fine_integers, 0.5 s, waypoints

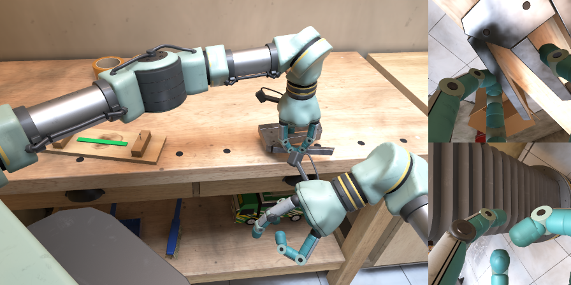R 391 -100 50, -57 59 -58, 40 -41 -82, 10, tips 0 0 146, 17 9 109, -17 10 108. L 649 -34 47, 9 -6 -99, 80 59 4, 35, tips 0 51 146, 2 -12 147, -6 -12 151. Camera 84 -230 527, 60 47 -64, 63 -78 2
39144,-9995,4990,-20568,-8360,4306,970,0,10,14644,1676,941,10858,-1651,988,10832,64926,-3371,4682,13696,27081,-158,3488,0,5139,14637,180,-1154,14664,-643,-1160,15113

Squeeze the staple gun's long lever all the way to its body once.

39124,-9995,5000,-20578,-8359,4305,984,0,5,14642,1686,947,10851,-1658,998,10824,65319,-2976,2197,14055,26847,9,4054,0,658,13153,-3212,1889,10606,3462,2240,10511
